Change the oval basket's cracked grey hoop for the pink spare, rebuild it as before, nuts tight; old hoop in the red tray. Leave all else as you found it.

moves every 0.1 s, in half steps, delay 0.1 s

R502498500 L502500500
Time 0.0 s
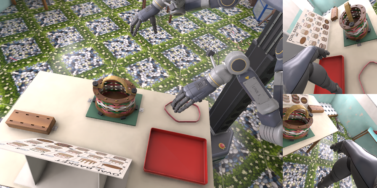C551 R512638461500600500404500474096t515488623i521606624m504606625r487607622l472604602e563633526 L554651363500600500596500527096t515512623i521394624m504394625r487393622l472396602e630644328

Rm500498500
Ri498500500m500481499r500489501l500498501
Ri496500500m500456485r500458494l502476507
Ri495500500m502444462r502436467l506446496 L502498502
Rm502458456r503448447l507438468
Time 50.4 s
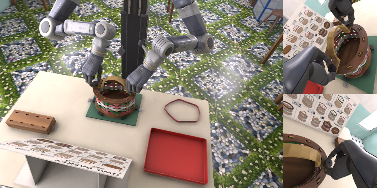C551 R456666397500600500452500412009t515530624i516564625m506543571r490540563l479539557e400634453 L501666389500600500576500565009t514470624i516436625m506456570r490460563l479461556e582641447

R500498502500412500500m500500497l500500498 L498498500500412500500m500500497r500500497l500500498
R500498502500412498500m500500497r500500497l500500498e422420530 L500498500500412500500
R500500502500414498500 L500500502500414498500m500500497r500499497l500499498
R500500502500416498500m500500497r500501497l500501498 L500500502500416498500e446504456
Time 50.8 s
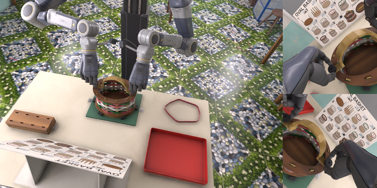C551 R456666398499600500524500403009t516530624i515564625m506544567r490540560l479540554e379615461 L501666389499600501512499599009t514471624i515437625m506456567r490460559l479460554e562651453

R502500502500418498500 L500500502498420498500t503486496m500500497r500499498l500499498
R502498500500428498500 L500498500498428498500
R502494498500456498500m500501498r500501498l500501498 L500494500500454500500
R502492498 L500492500m500499499r499499499l500499499
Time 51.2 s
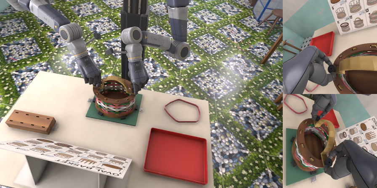C551 R456666398500600500571500430008t516531624i515565625m506544565r490541558l478541552e373596456 L501666389500600499458501591009t514471624i515437625m506456563r490459557l478459551e554649442

hold
R504494504t500513497m500501499r500502499
hold
hold
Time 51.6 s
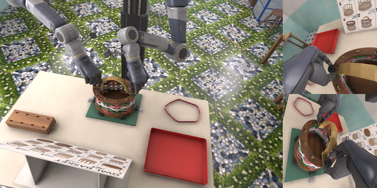C551 R456666398500600500573500432009t516531624i515565625m506545563r490543556l478541551e373595456 L501665389500600500455500589010t514471624i515437625m506455563r490458556l478458551e553649442

hold
hold
R502500502t500510497i502490498 L502500502t502490498i501509498r500499500
R502504502500506500500t500503499i501497499 L502504504500506500500t501497499i501503499
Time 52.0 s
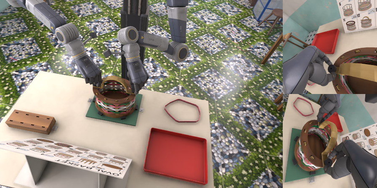C551 R456666398500600500573500432009t516531624i515565625m506545563r490543556l478541551e373595456 L501665389500600500455500589010t514471624i515436625m506455563r490458556l478458551e553649442

R502504504500532502500t500499500i500501500 L502504504500532500500t500501500i500499500r500501500e522506524
R502502502500560502500t500498500i499502500 L502500502500562500500t500502500i500498500r500501500
R502500500500578500500t500497500i499503500 L502500502500578500500t500503500i500497500
R502498500498586500500t501498500i500502500 L500498502500584500500e536504560
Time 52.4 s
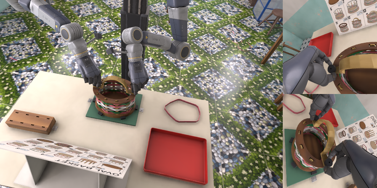C551 R456666398500600501549501413013t515528624i515567625m506545563r490543556l478541551e376610460 L501666389500600500485500599013t515473624i515434625m506455563r490458556l478458551e559651452

R500498500498588502500i500502500 L500498500500586500500e554490528
R502498500500588502500t500497500m500499502r500499502l500499501 L504500500500586500500i500499500m500500502r500500501l500501501
R502500500500588502500i500499500m500498506r500498504l500499503e582570460 L504500500500588500500i500498500m500501506r500502503
R502500502500588502500t499499500i500500501m500498511r500497509l501498508 L504500502500588502500t501499500i499500500m500501511r500501510l501503509
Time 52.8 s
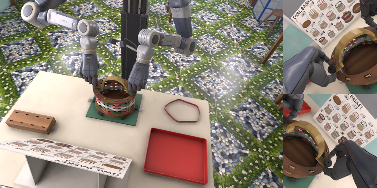C551 R456666397501600500486500401016t516526624i515569625m506545564r490543557l478541551e391628457 L501666389501600500547500588016t514475624i515432625m506455564r490459557l478459551e572647453

R500500502502588502500t500504500i500498500r500498508e590550456 L504500502500588500500t501497500i500504500r500501508l501502508
R500502504502586500500t500501500i500499500r500499506l501499506 L502500502500586500500t501500500i500501500r500500506
R500502504500562502500t500501500i500497500l500500502 L500498500500562502500t500497500i500504500
R500500504500528502500t500505499i500493499m500501500r499500500 L500496500502528502500t500500501i500502499
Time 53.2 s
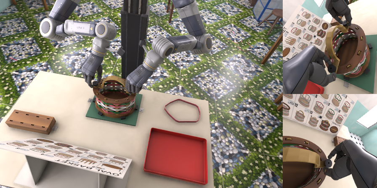C551 R456666397501600500430501429014t515527624i515568625m507543574r490540565l479539559e408637450 L501666389500600499590500543013t515473624i515433625m506456574r490460565l478461559e585637443

Rt500504500i500496500m500501501r500500501 Lt500494499i501507498m500500499r500500499l501500499
R500500504500498500500t500504499i500496499r500501500 L498498504500498500500t501490498i502512497m500500497r500500497l501500497
R500500504500472500500t500509498i501491498m500500498r500501498l500500498e472488506 L500500504500472498500t501487496i502513496
R500500502500438500500t501513496i502486495m500500497r500500497l501500497 L500500504500438498500i502513497m500500497r500500497
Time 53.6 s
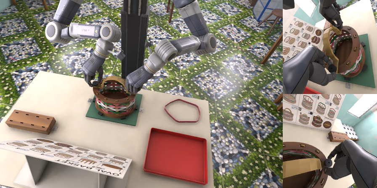C551 R456666397500600500427500431010t515529624i515565625m507544574r490540566l479539559e407637450 L501666389500600500592500540010t515471624i516436625m507456572r490460564l479461558e584638444

R498498502500418500500r500500497e416464536 L500498502500418500500t502488497m500500497r500500497l501500498
R498498504500412500500t500513496i502486496m500500497r500500497l501501497 L498498502500412500500m500500497l501499498
R500498502500412500500m500500497r500500497e412438538 L498498502500412500500m500500497r500500497l500500498
R500498502500412500500m500500497r500500497l500500498 L500498502498412500500m500500497r500499497l500500498
